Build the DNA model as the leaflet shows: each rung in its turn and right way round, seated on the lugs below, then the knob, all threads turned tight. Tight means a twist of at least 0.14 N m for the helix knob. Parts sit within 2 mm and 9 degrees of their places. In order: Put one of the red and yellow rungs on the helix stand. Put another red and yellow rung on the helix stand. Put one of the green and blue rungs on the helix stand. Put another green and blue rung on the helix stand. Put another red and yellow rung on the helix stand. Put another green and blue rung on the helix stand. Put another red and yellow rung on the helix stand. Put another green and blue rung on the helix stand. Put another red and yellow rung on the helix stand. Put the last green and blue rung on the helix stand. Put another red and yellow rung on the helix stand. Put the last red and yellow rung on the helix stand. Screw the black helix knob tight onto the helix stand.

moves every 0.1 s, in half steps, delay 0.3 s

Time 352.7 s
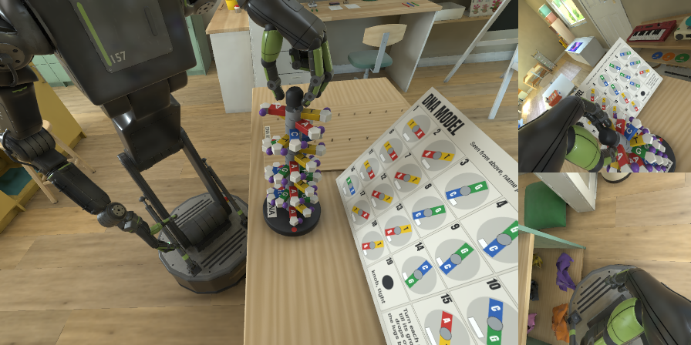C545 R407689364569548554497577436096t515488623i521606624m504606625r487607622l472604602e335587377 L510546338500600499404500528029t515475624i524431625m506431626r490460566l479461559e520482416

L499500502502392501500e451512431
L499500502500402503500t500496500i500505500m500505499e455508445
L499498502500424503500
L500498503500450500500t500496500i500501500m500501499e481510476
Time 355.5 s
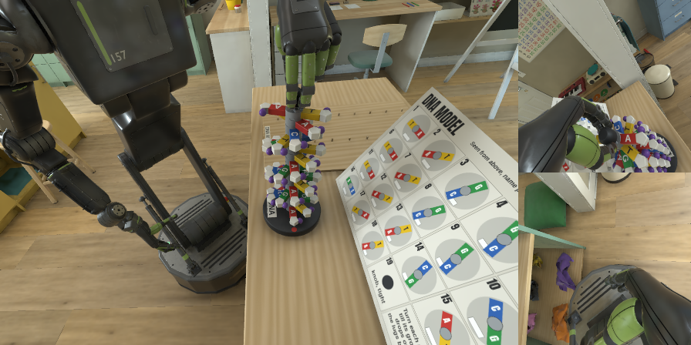C545 R407689364569548554497577436096t515488623i521606624m504606625r487607622l472604602e335586377 L510546338500600501503499600021t516471624i524435625m506435626r490457556l478459551e530494436

L500500500500596500500t498498499r500501502l501501502
L500500500500598500500m500502499r500501502l501501502
L500500500500600500500
L499500502498588499500t500499500i500501500m500501500
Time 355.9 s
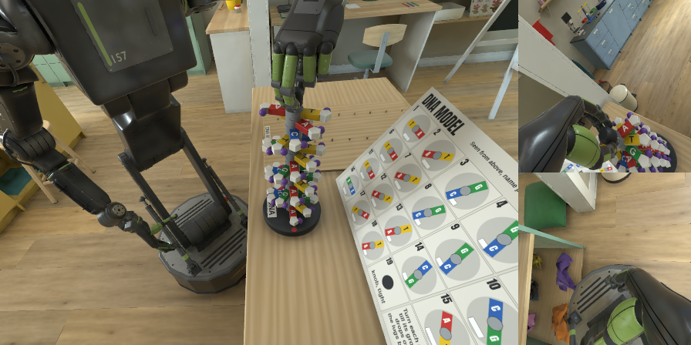C545 R407689364569548554497577436096t515488623i521606624m504606625r487607622l472604602e335587377 L510546338500600500558499582021t516471624i524434626m506434626r490458558l478459553e534508431

L499500502500566497500t501500500i500499500m500499500r500499499l500500499
L499500502501526498500t500502500i500497500m500497500e488490474
L499500502501482498500t500504500i500496500m500496500
L499498504500442500500
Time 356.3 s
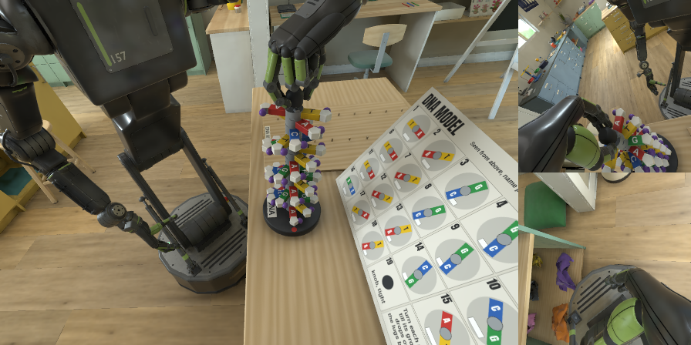C545 R407689364569548554497577436096t515488623i521606624m504606625r487607622l472604602e335587377 L510546338500600499597500524023t516472624i524434626m506434626r490459559l479460554e529514412

L500496506498412499500t500501500i500497500r500501500l500500501
L499496504498398499500t499500500i500499500r500500502l500501502
L497496503499396502500r500500502l501502503e511464579
L497496500499400502500i499501499r500500502l501502503
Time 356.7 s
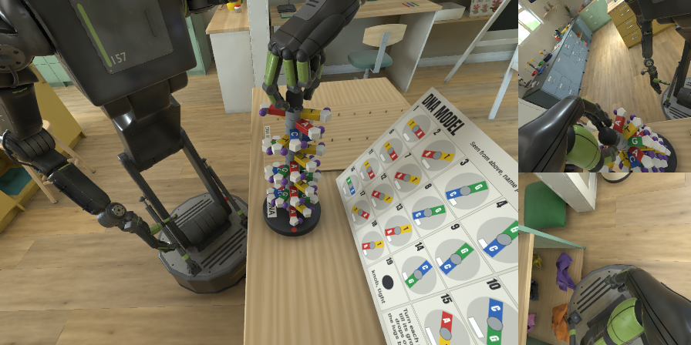C545 R407689364569547554497577436096t515488623i521606624m504606625r487607622l472604602e334587377 L510546338500600501588499548030t516475624i524430626m506430626r490458559l478460553e531513417

L497496500497406500500r500500502l500500502e494444543
L494498500497412500500m500501500r500500502l500500502
L494496500499414502500r500500502
L496498499499414502500r500500502l501500502
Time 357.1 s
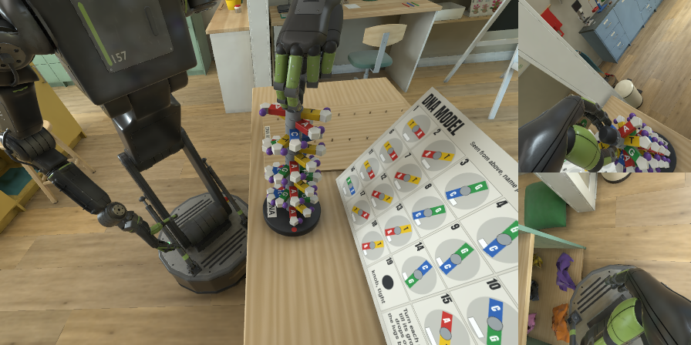C545 R407689364569548554497577436096t515488623i521606624m504606625r487607622l472604602e335587377 L510546339501600501524499597030t515475624i524431625m506430626r490459561l479462557e533503434

L498498499500410500500r500500502
L498498499500400500500l500499501
L497496497500406500500t500496500i500510500m500506499r500501502
L497498497500426500500
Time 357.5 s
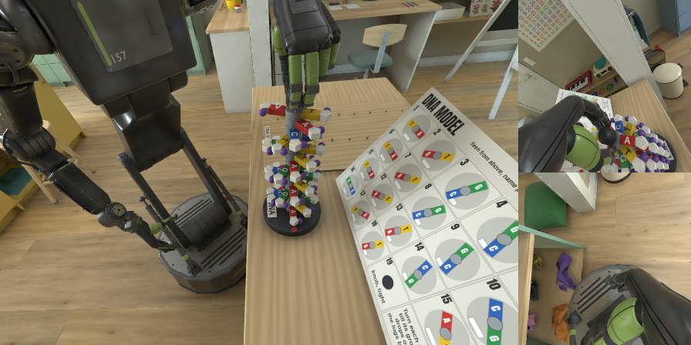C545 R407689364569548554497577436096t515488623i521606624m504606625r487607622l472604602e335587377 L510546339500600501461499592029t515475624i523431625m506431626r490458564l479462559e530494432

L498498499500452500500t500496500i500501500m500505500
L497498503500478500500t500499500i500501500m500501500
Lt502491498i499504499m500504498r500500499l500500499
Lt502484495i499509497m499508496r500500497l501500497
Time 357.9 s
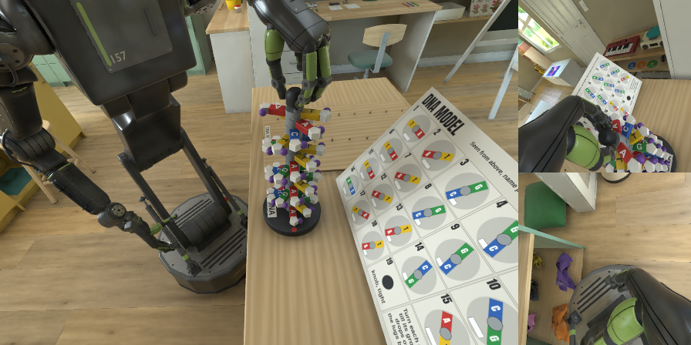C545 R407689364569547554497577436096t515488623i521606624m504606625r487607622l472604602e335587377 L509546338500600500420500560022t515473624i524436626m506435625r490459566l479461559e526489422

Lt502480493i498512496m499511495
L500498503500504500500t503473489i498516494m499515493r500500497l501499497
L500498503500510500500t503470488i497517494m499517493r500500497
L500496503500520500500t502478492i498513496m500513495l500500498
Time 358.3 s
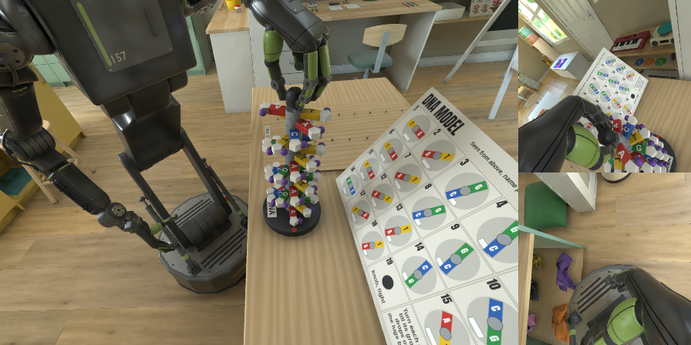C545 R407689364569548554497577436096t515488623i521606624m504606625r487607622l472604602e335587377 L509546338500600500417500556019t515470624i524436625m506435625r490459564l479461557e525488420

L502496504500530500500t501480493i498512497m500511496r500500497l500500498
L500498506500534500500t501476491i498513496m500512495l500500498
L502498504500536500500t501477492r499500497l500499498
L502498504500536500500t501474490i498515495m500514494l500499498
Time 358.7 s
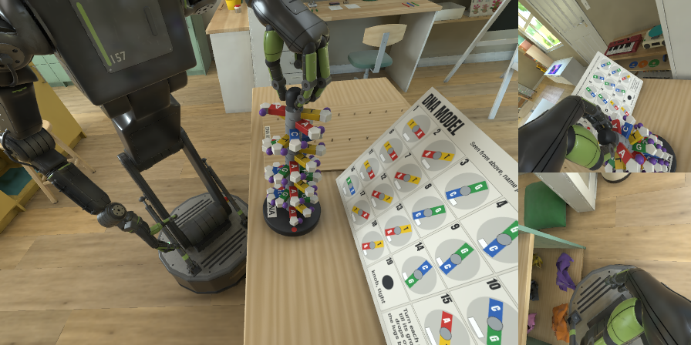C545 R407689364569547554497577436096t515488623i521606624m504606625r487607622l472604602e335587377 L509546338500600500426500567018t516470624i524437625m506436625r491460560l479460554e527490423

L502498504500536500500t502471488i498516494m500515493r500499498
L502498504500536500500t502469487i498517494m499516493l500499499
L502498504500536500500r500499499l500499499e506508521
L503498503500536500500r500499499
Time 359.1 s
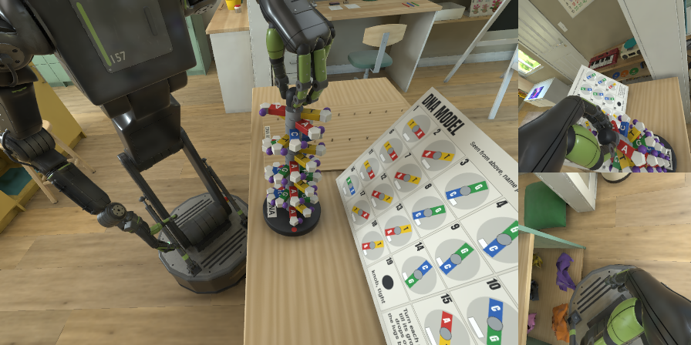C545 R407689364569547554497577436096t515488623i521606624m504606625r487607622l472604602e335587377 L509546338500600500446500584018t516470624i524438625m507436625r490459557l479459552e529494429

L503498503500536500500
L503498503500534500500
L503498503500534500500t501471488i496515494m500515493r499499499
L503498503500536500500
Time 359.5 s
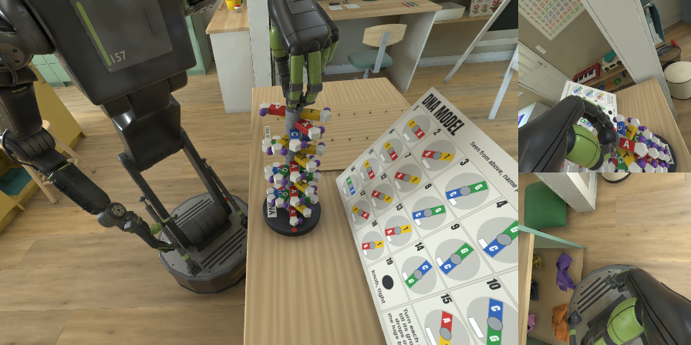C545 R407689364569547554497577436096t515488623i521606624m504606625r487607622l472604602e335586377 L509546338500600500467500594017t516470624i525438625m505436625r490458556l478458551e531495432

L503498503500536500500
L504498501500536500500
L504498501500536500500
L504498501500536500500
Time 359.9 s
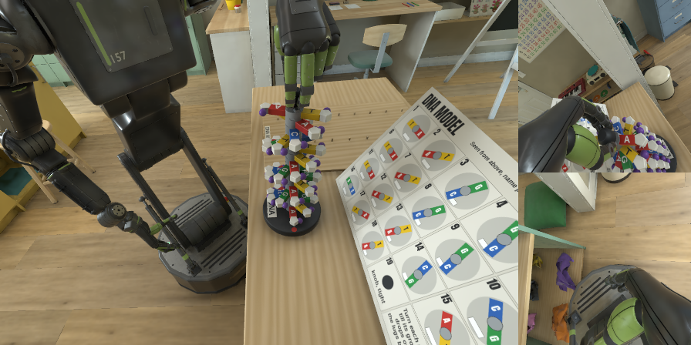C545 R407689364569547554497577436096t515488623i521606624m504606625r487607622l472604602e335587377 L509546338500600500492500600018t516470624i523437625m506436625r490457556l478458551e532499435

L504498501500536500500e503512497
L504498501500536500500t501470487i498516494
L504498501500536500500
L504498501500536500500
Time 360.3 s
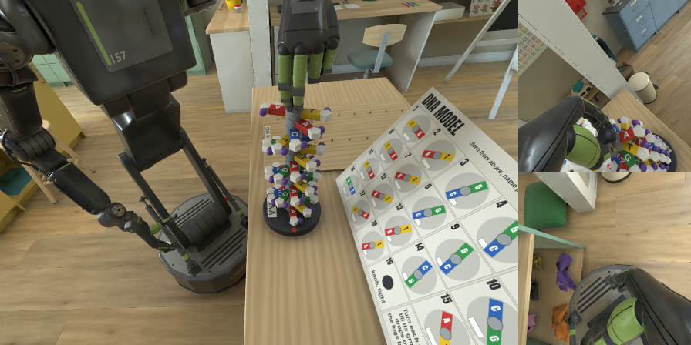C545 R407689364569547554497577436096t515488623i521606624m504606625r487607622l472604602e335586377 L509546338500600500522500598018t516470624i523437625m506436625r490457556l478458551e533504435

L504498501500536500500
L503498500498536499500
L503498500498536499500
L503498500500536500500
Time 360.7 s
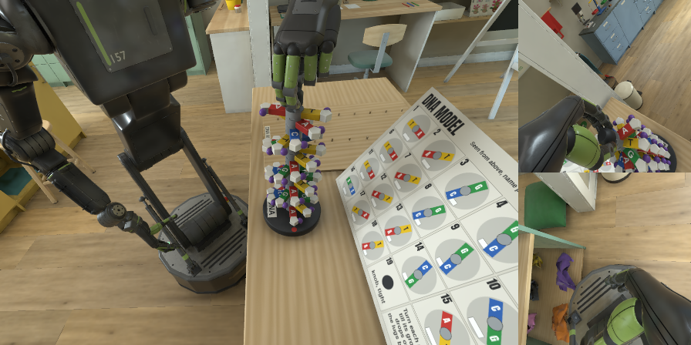C545 R407689364569547554497577436096t515488623i521606624m504606625r487607622l472604602e335586377 L509546339500600500547500588018t516470624i524438625m506436625r490457556l478458551e534508432

L504498498501536498500t500471488e495502475
L504498498501536498500
L503498500500536500500
L501498498500536500500
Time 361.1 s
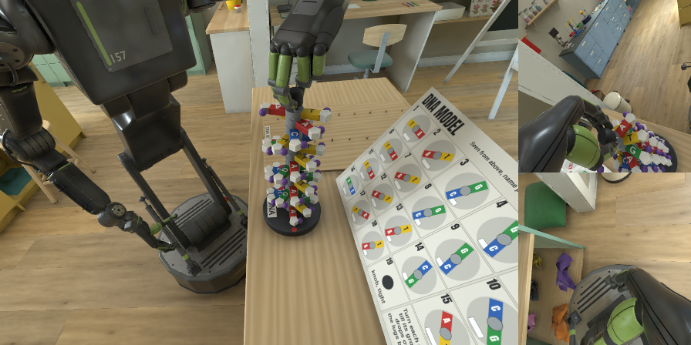C545 R407689364569548554497577436096t515488623i521606624m504606625r487607622l472604602e335586377 L509546339500600500566500575018t516470624i524438625m506436625r490457556l478458551e534510429

L503498497500536500500
L503498497500536500500
L503498497500536500500
L501500498500536500500t500472488i498515494m500515493
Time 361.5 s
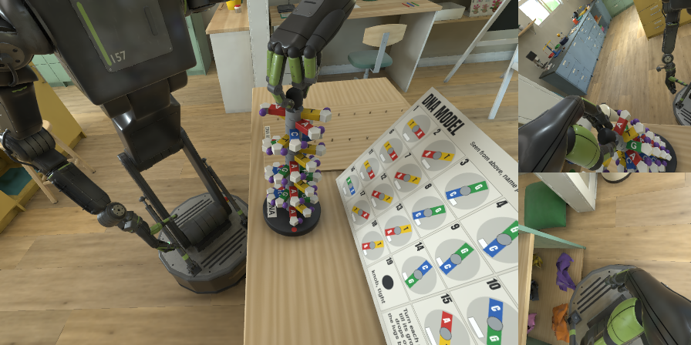C545 R407689364569548554497577436096t515488623i521606624m504606625r487607622l472604602e335587377 L510546339500600500583500555018t515470624i524438625m506436625r490457556l478458551e532511423

L501500498500536500500
L501500498501532498500
L500498497501526498500e487490475
L500498500500516500500t498471487i497516494
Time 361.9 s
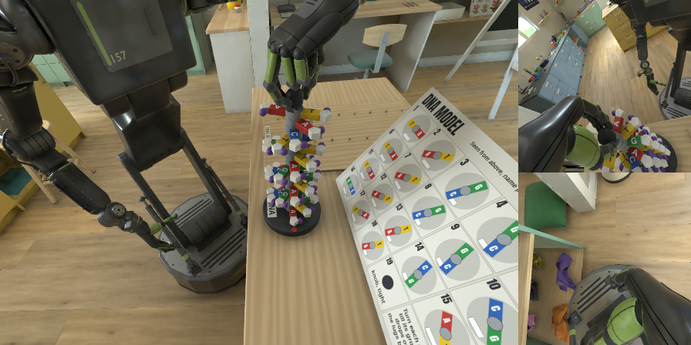C545 R407689364569548554497577436096t515488623i521606624m504606625r487607622l472604602e335587377 L510546339500600500596500529018t516470624i524438625m506436625r490457556l478458551e530513414

L500498500500508500500
hold
L500498500500500500500
hold
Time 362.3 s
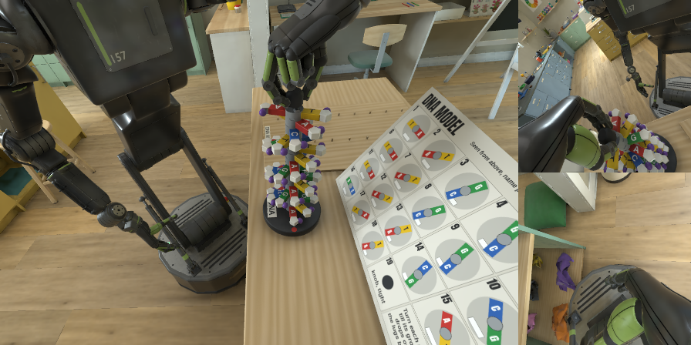C545 R407689364569548554497577436096t515488623i521606624m504606625r487607622l472604602e335587377 L510546338500600500599500517018t517470624i525437625m507436625r490457556l478458551e528512411

hold
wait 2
L500498500500504500500
L500498500498506499500t496470487m499515493
L500498500498508499500
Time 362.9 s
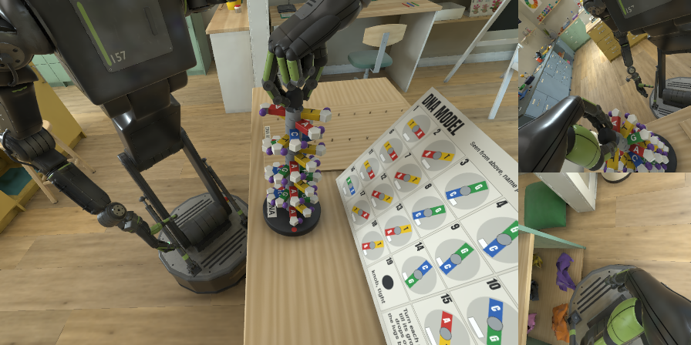C545 R407689364569548554497577436096t515488623i521606624m504606625r487607622l472604602e335587377 L510546338500600500599500517018t517470623i525437625m507436625r490457556l478458551e528512411

L500498500500508500500
hold
hold
L501498498498504499500
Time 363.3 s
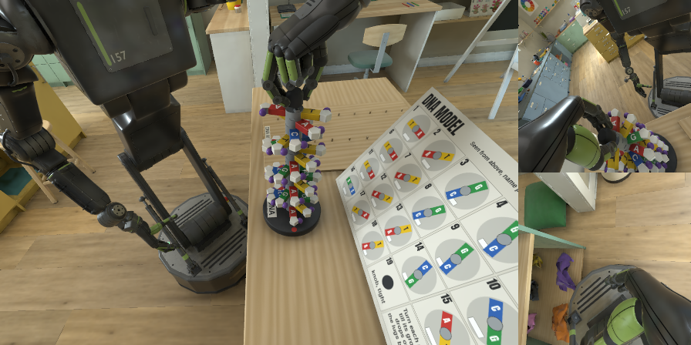C545 R407689364569548554497577436096t515488623i521606624m504606625r487607622l472604602e335587377 L510546338500600500599500513018t517470623i525437625m506436625r490457556l478458551e528512410

L501498498498508499500
L501498498500508500500
L500498497500508500500
hold
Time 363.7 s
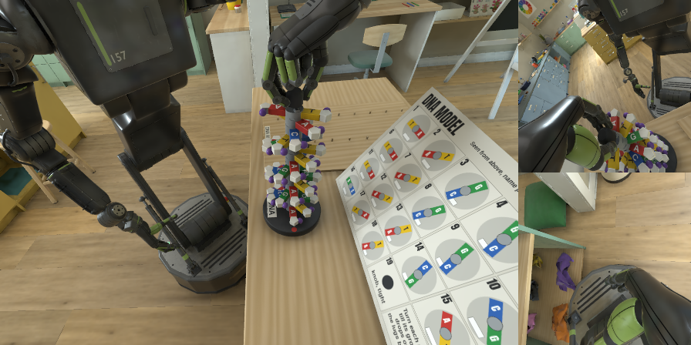C545 R407689364569548554497577436096t515488623i521606624m504606625r487607622l472604602e335587377 L510546338500600499599500511018t517470623i525437625m506436625r490457556l478458551e528512409

hold
L500498500500500500500t495470487
hold
hold
